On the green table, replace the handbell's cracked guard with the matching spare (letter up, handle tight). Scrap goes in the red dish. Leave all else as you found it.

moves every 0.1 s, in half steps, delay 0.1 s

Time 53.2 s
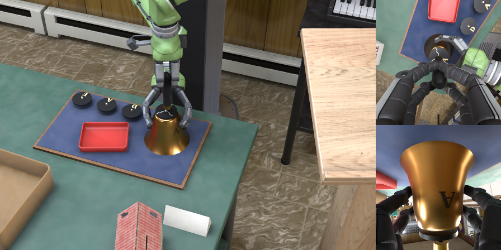C544 R485745508498558419600500497080t518451646i518548646m482541647r482458646e454696629 L487708507500600500487500599000t519505646i518495646m482495646r482505646e519660576

Rt500498500i500501500m500501500r500498500 L577494447
Rt500498500i500501500m500501500r500498500 L580494443
R502498500500500500500t500495500i500505500m500507500r500493500 L576496449t500474483i500537473m500537473r500464473
R500490500509504498500t500491500i500510500m500516500r500486500 L564494458t500471480i500540469m500540469r500460469
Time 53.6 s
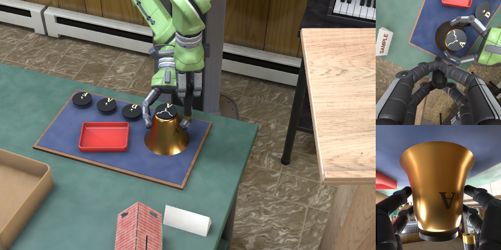C544 R485745508498558418600500497085t518449646i518550646m482543647r482456646e454696629 L501707496500600501487499599000t519505646i518495646m482495646r482505646e526654569

R500480500521506497500t500494500i500508500m500513500r500489500 L546496470t500468477i500543464m500543464r500457464
R500474498530508495500t500499500i500503500m500508500 L524496485
R500474498534510494500i500499500r500499500
R500474500536512494500i500498500 L501498504498502500500t499473482i500538472m500537472r500463472
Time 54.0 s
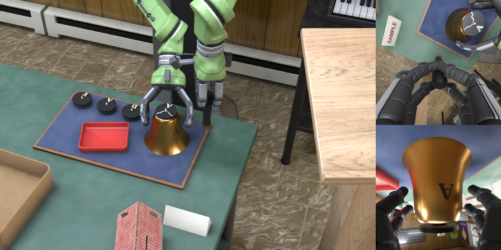C544 R485743508496568426600498493100t518442646i518558646m482556647r482444646e456694625 L511706489500600501487499599000t519504646i518495645m482496645r482505645e530647564

R500472500536512494500 Lt499477486i500533478m500533478r500468478
R502474499537510493500
R500474498537510493500
R500474498537510493500
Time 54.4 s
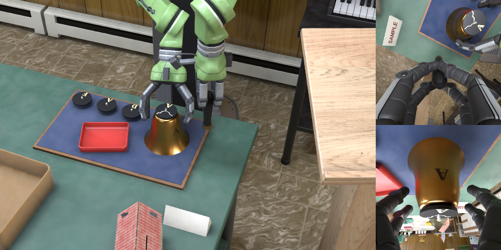C544 R485739508495584446599497485096t518444646i518556646m482556647r482444646e460690614 L511706489500600500488500599000t519504646i518495646m482495646r482505646e530648564

R500474498536510494500
R499474498538512495500
R499474498539512493500
R500474500537510493500
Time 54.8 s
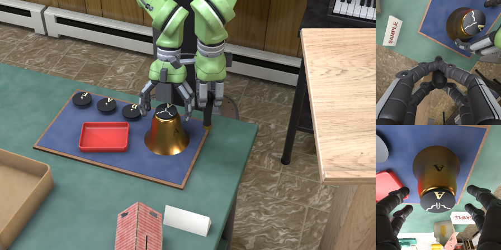C544 R485734508496595470597497477096t518444646i518556646m482556647r482444646e463683600 L511706489500600500488500599000t519505646i518495646m482495646r482505646e530648564

R500476500534510494500
R500478500530508495500
R500482500524506496500
hold
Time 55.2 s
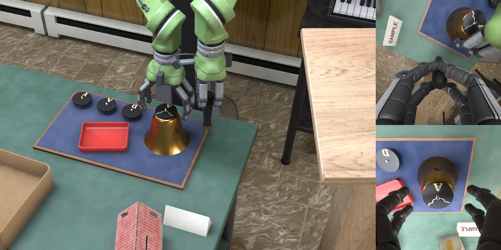C544 R485730508499600494595499469096t518444646i518556646m482556647r482444646e465673587 L511706489500600500488500599000t519504646i518495646m482495646r482505646e530648564

R499496504504502499500
hold
hold
hold
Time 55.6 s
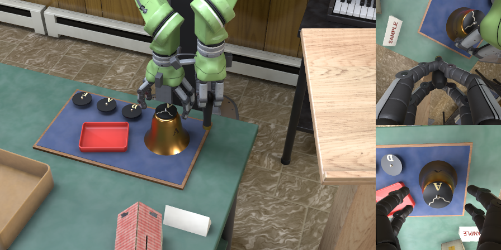C544 R485728509500600500595500468096t518444646i518556646m482556647r482444646e465670584 L511706489500600500488500599000t519505646i518495646m482495646r482505646e530648564

hold
R500508502t500505500i500494500m500495500r500506500
R500516502t500511500i500488500m500490500r500512500
R500520502t500511500i500487500m500489500r500512500
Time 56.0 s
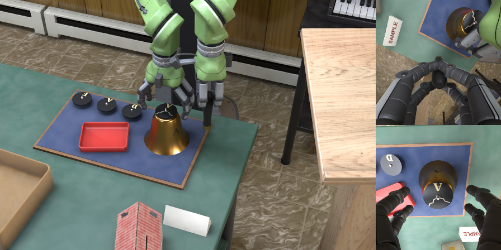C544 R485730508500600500595500468092t518446646i518554646m482555647r482447646e465670584 L511706489500600500488500599000t519504646i518495646m482495646r482505646e530648564

R500516502t500508500i500487500m500489500r500512500
R500510502t500505500i500488500m500489500r500512500
Rt500504500i500488500m500488500r500512500
Rt500505500i500488500m500488500r500512500
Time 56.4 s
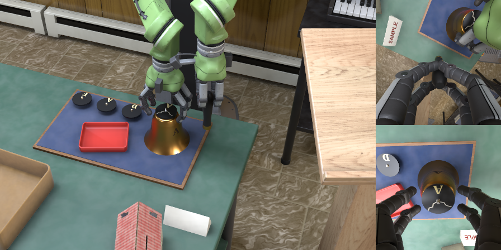C544 R485733508500600500595500468066t518457646i518539646m482541647r482461646e465671583 L511706489500600500488500599000t519504646i518495646m482495646r482505646e530648564

Rt500507500i500488500m500488500r500512500
Rt500512500i500494500m500488500r500506500
Rt500512500i500501500m500495500r500499500
Rt500512500i500501500m500499500r500499500
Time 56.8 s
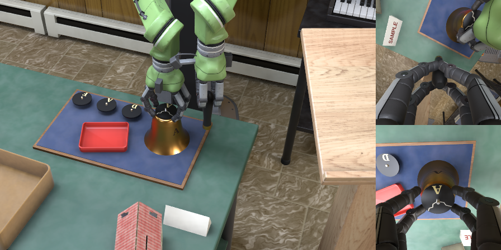C544 R485733508500600500595500468047t518466647i518530647m482529647r482470647e465671584 L511706489500600500488500599000t519504646i518495646m482495646r482505646e530648564

Rt500501499i500493498m500494498r500507498
Rt500504498i500483496m500484495r500515496
Rt500509497i500475493m500476493r500522494
Rt500512497i500478494
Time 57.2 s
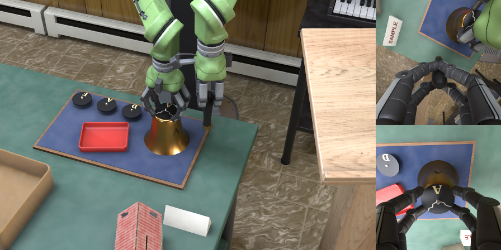C544 R485733508500600500595500468044t519468646i518529646m482527646r482471646e465672584 L511706489500600500488500599000t519504646i518495646m482495646r482505646e530648564

Rm500480494
R499498504m500481494r500522494
R499492504
R499484504
R499476504
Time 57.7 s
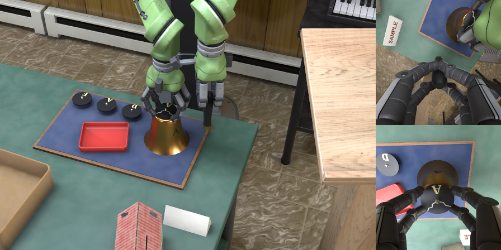C544 R485732508500600500595500468043t519469646i518528646m482526646r482471646e465671583 L511707489500600500488500599000t519505646i518495646m482495646r482505646e530648564

R495470503
R483470504500496502500
R464478504500490500500
R435496503500482500500
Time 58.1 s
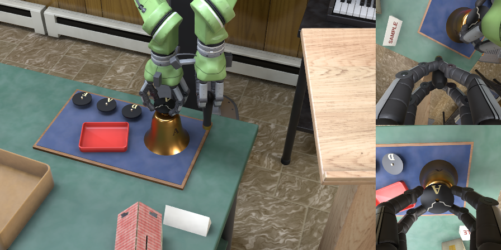C544 R483727508500600500595500469043t519469646i518528646m482525646r482471646e464670584 L511706489500600500488500599000t519504646i518495646m482495646r482505646e530648564

R413512501500476500500
R403524501500474500500
R403532501500474500500
R407544502500476502500
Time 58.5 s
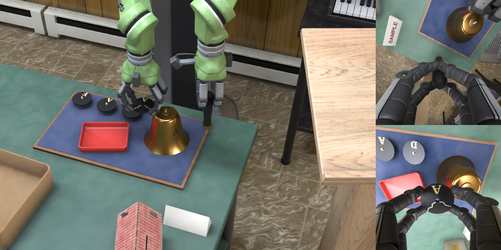C544 R467729508500600500599499484043t519469646i518528646m482525646r482471646e457672585 L511706489500600500488500599000t519505646i518495646m482495646r482505646e530648564

R415554502500480502500
R425564502500484502500
R435568503500488500500
R452560503500492500500
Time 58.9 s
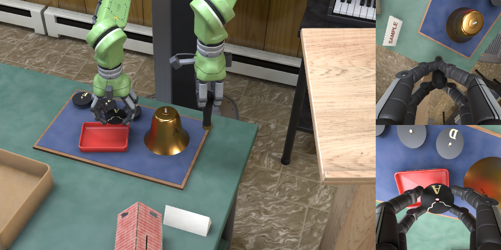C544 R449740508500600500600500499043t519469646i518528646m482525646r482471646e450674586 L511706489500600500488500599000t519504646i518495646m482495646r482505646e530648564

R468544503498494501500
R485524502
hold
Rt499512497i501480494m501483495r501521494 L503496505
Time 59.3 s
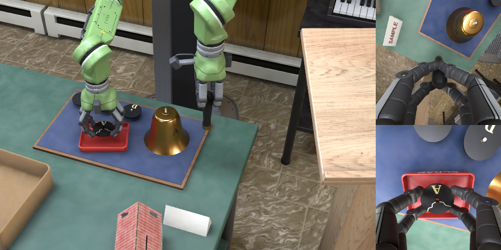C544 R442751508500600500600500503043t519469646i518528646m482525646r482471646e447676585 L511707489500600500488500599000t519504646i518495646m482495646r482505646e530648564

hold
hold
hold
R501496502
hold
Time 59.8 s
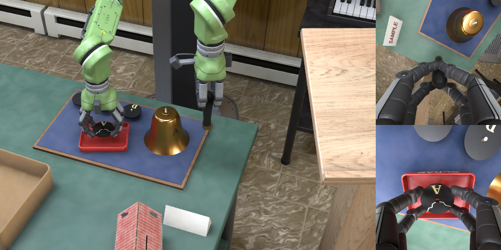C544 R442750508500600500600500503043t519469646i518528646m482525646r482471646e447676585 L511706489500600500488500599000t519504646i518495646m482495646r482505646e530648564

hold
R501498504
R501508502
R501518502
R503524503
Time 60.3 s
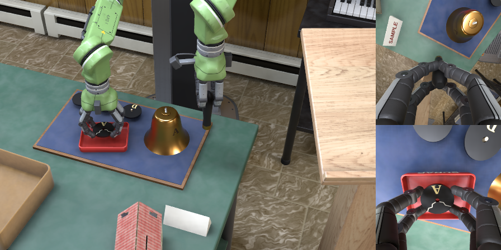C544 R442752508500600500600500503043t519469646i518528646m482525646r482471646e447676585 L511706489500600500488500599000t519504646i518495646m482495646r482505646e530648564

R503522503
R501514502
hold
hold
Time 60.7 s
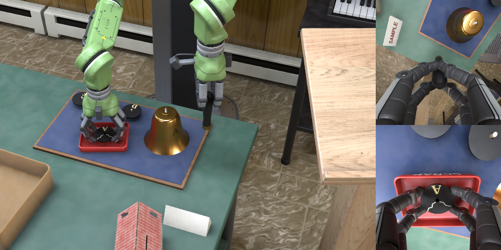C544 R442756508500600500600500503043t519469646i518528646m482525646r482471646e447676584 L511706489500600500488500599000t519504646i518495646m482495646r482505646e530648564

hold
R501498502
Rt499509498i501485496m501487497r501516496
Rt500503499i500495499m500495499r500506499
Rt500499500i500501500m500501500r500499500
Rt500499500i500501500m500501500r500499500
Rt500498500i500502500m500502500r500499500
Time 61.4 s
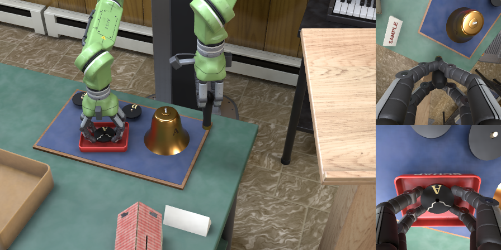C544 R442756508500600500600500503045t519468646i518529646m482526646r482470646e447676584 L511706489500600500488500599000t519505646i518495646m482495646r482505646e530648564

Rt500498500i500502500m500502500r500498500
Rt500494500i500507500m500507500r500494500
Rt500492500i500511500m500514500r500490500
Rt500494500i500512500m500515500
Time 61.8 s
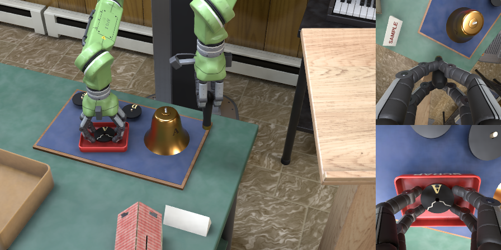C544 R442756508500600500600500503051t519465646i518532646m482529646r482467646e447676584 L511706489500600500488500599000t519504646i518495646m482495646r482505646e530648564

Rt500499500i500510500m500514499r500495500
R501496502r500499500
R501480502i500503500m500502500
R501464504500502500500i500498500m500496500r500501500
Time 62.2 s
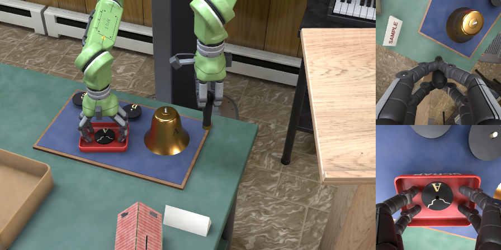C544 R442756508500600500600500503067t519460646i518543646m482544646r482460646e447676584 L511706489500600500488500599000t519504646i518495646m482495646r482505646e530648564

R500454518500506500500i500496500m500495501
R497458536500512500500
R495476569500522500500i500497500m500497500
R495492596500530500500
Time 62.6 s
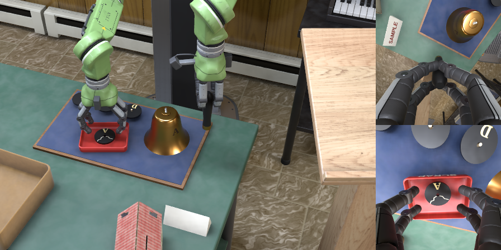C544 R442748511500600499600500499064t519461646i518541646m482541646r482460646e447678589 L511706489500600500488500599000t519504646i518495646m482495646r482505646e530648564

R493504612502536500500m500499500
R493506605502536500500
R494514585502528500500
R496520557502518500500
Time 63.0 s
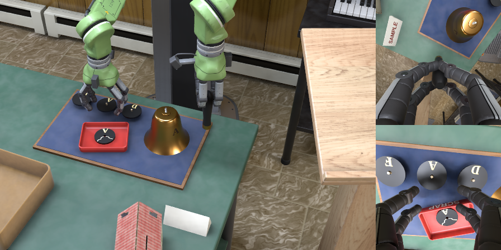C544 R440747531500600499597500476063t519461646i518540646m482540646r482460646e448686609 L511706489500600500488500599000t519504646i518495646m482495646r482505646e530648564

R499516529502510499500
hold
hold
hold
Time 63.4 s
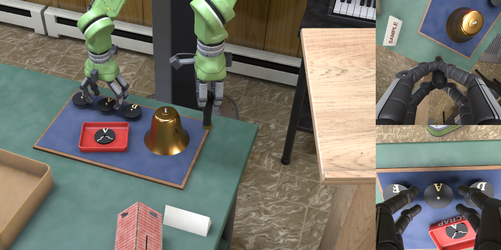C544 R440750538500600500595500468063t519461646i518540646m482540646r482460646e448688616 L511706489500600500488500599000t519504646i518495646m482495646r482505646e530647564

R501506502
R501516502
R500520500
R500518500
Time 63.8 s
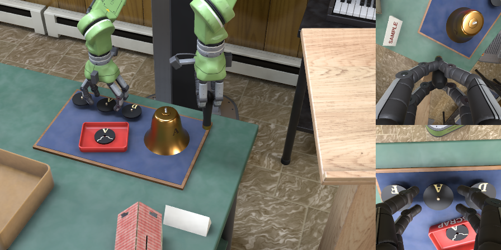C544 R440752538500600500595500468063t519461646i518540646m482540646r482460646e448688615 L511706489500600500488500599000t519505646i518495646m482495646r482505646e530648564

hold
R501502502
hold
hold
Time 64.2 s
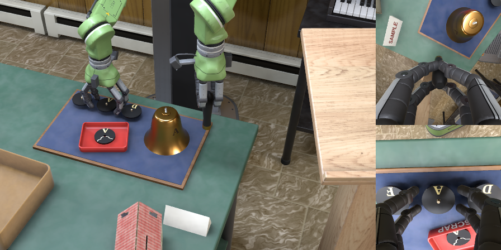C544 R440755538500600500595500468063t519461646i518540646m482540646r482460646e448689615 L511706489500600500488500599000t519504646i518495646m482495646r482505646e530648564

Rt500503500i500497500m500497500r500503500
Rt500508500i500492500m500492500r500508500
Rt500512500i500488500m500488500r500512500
Rt500512500i500488500m500488500r500512500
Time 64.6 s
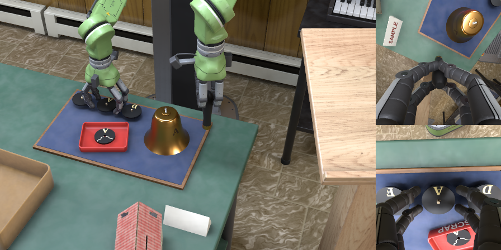C544 R440755538500600500595500468054t519465646i518536646m482536647r482465647e448689615 L511706489500600500488500599000t519505646i518495646m482495646r482505646e530648564

Rt500501500i500498500m500498500r500502500
Rt500504499i500493498m500492498r500508498
Rt499509497i500486496m500484495r500516495
Rt499513496i500481495m500479494r500521494
hold
R500492500r500519495
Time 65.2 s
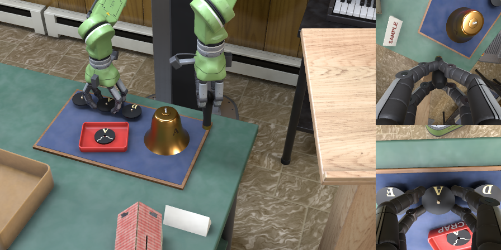C544 R440755538500600500595500468040t519472646i518528646m482530646r482471646e448689615 L511706489500600500488500599000t519505646i518495646m482495646r482505646e530648564

R500484500t500511497i500484496
R501476502
R503468503
R506456501
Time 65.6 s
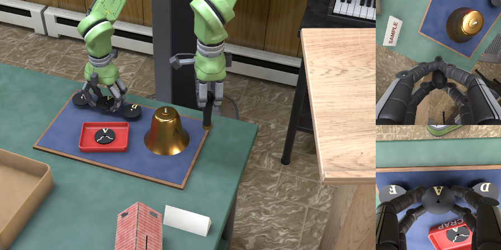C544 R439752538500600500595500468039t519472646i518528646m482529646r482471646e448688615 L511706489500600500488500599000t519504646i518495646m482495646r482505646e530648564

R509442496
R527436484
R548436471
R568444459
